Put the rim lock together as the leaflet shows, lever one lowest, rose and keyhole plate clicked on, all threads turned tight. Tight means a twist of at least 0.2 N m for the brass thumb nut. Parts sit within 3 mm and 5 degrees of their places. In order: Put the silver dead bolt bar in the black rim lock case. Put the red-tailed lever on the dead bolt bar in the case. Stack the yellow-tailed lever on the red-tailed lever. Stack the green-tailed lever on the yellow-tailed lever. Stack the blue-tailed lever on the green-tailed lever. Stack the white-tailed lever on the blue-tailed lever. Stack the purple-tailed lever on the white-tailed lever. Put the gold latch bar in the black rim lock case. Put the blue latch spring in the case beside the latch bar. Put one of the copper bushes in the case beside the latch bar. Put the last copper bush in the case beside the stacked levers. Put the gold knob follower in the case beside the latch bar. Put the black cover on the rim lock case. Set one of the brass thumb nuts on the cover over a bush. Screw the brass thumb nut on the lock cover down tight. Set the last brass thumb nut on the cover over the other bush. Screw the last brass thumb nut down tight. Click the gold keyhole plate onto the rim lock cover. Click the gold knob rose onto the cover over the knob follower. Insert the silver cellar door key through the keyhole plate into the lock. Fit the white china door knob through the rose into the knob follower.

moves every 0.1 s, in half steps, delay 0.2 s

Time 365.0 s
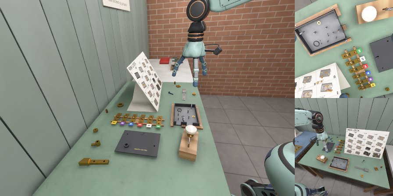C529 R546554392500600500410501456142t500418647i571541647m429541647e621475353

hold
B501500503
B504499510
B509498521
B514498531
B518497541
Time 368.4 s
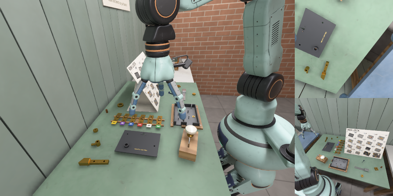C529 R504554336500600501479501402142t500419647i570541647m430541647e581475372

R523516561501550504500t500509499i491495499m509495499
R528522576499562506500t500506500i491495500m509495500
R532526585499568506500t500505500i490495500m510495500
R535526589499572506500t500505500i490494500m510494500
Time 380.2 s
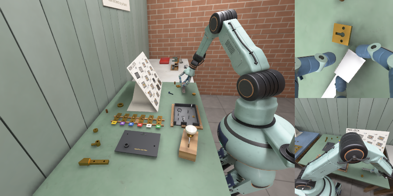C529 R572618520460591510589541478042t500478642i530510645m470512645e597503449

R494456460508474490500
R489468437511458485500
R485484417516444480500
R484492403518434478500
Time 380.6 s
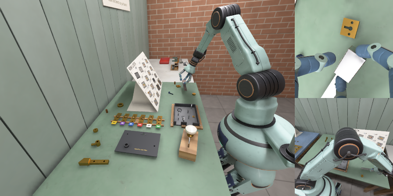C529 R572610516463592510592538489042t500478642i530510645m470512645e596497443

R483492399516430476500
R483492399514428477500
R483492397512428477500
R483492395508428478500
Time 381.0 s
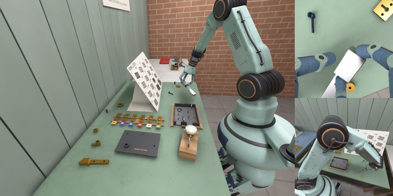C529 R568607493475597507588519543041t500478642i530510645m470511645e591485425

R481492398506428478500
R481494400504426479500
R483494397500424480500
R483492397498426480500
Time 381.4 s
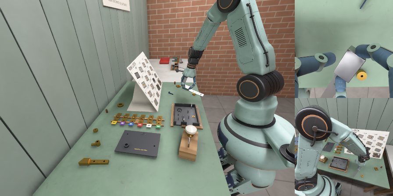C529 R565606474487599505560504580041t500478642i530510645m470511645e589480414

R481492398496426480500
R481492398494426481500
R483494397492426481500
R483494399489426484500
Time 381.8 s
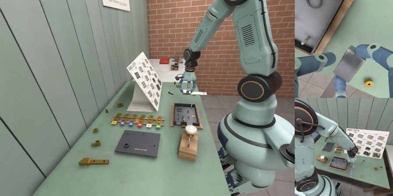C529 R561605448502600501500499600041t500478642i530510645m470511645e588475399

R483494397485426485500
R483494397483428485500
R481492398483428485500
R481492398478428484500
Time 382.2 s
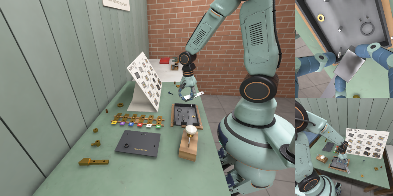C529 R559604429513599498453508588041t500478642i530510645m470511645e588474392

R483496399476430484500
R484502413477440488500
R487510427480450490500
R490530451485468495500
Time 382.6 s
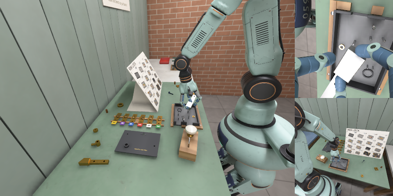C529 R555603405528596496414527544041t500478642i530510645m470511645e585474387

R494546471489482498500
R497546486
R499536496
R500516500
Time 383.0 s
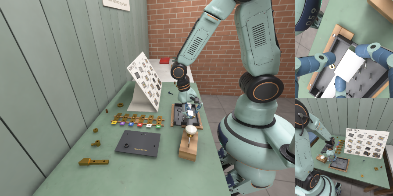C529 R553610395533594493408534520041t500478642i530510645m470511645e575478388

R500504500500500500500
hold
hold
hold
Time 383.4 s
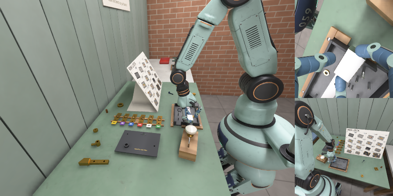C529 R553614395533594493408534520041t500478642i530510645m470511645e573479388

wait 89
R500504498500502500500
R501508496502502498500
R501510496
R500510498
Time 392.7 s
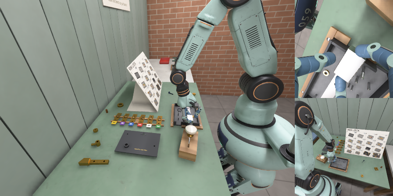C529 R553614395533594493408534521041t500478642i530510645m470511645e573479388

R500514500
R500516500
R500518500
R500516500
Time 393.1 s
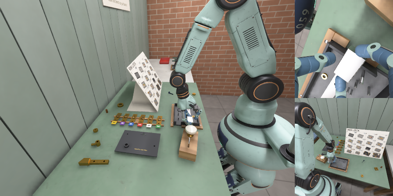C529 R553618394534594493409535521041t500478642i530510645m470511645e568481389

R500510500
hold
hold
hold
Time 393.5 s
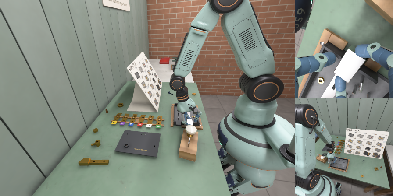C529 R553621394534594493409535521041t500478642i530510645m470511645e566483390

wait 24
Rm517494494
Rt500497501i486498496m514496496
Rt500491503i493503499m506501499
Rt500487504i500507501m500507501
